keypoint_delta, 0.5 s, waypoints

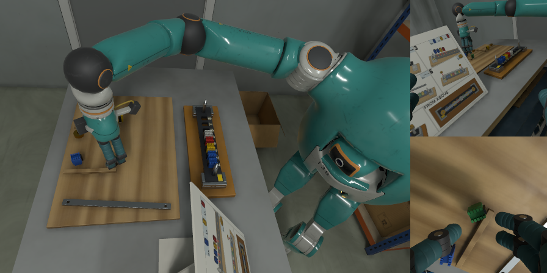R -149 516 340, -1 100 1, 62 1 -79, 36, tips 0 -27 145, 12 26 147, -12 26 147. L 387 370 41, -80 20 56, 60 28 75, 126, tips 0 75 145, 12 -74 147, -12 -74 147. Base. Camera 1439, 12 78 62, 99 -15 0

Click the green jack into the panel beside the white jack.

R500516503499501501504500494t500500500i500500500m500500500 L500500500 B500500500
